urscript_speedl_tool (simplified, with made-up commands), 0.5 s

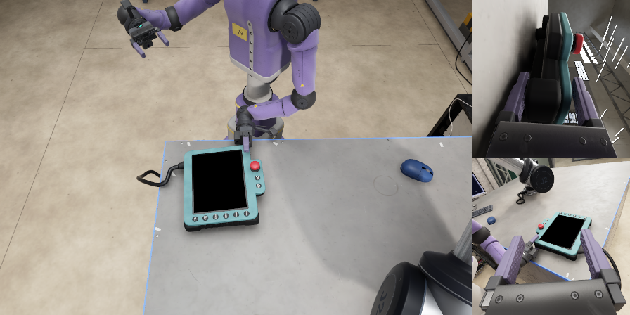R -239 619 840, 57 7 -82, -82 8 -56, 68. L 37 909 666, 1 1 -100, -7 -100 -1, 51. Camera 952, 0 81 58, 100 0 0

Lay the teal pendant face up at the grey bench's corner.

right: speedl(in_tool([0.000, -0.001, 0.000, 0.00, 0.00, 0.00]), a=5)
right: rq_move(0)
left: speedl(in_tool([0.014, 0.012, -0.006, 0.03, -0.02, 0.01]), a=5)
left: rq_move(1)
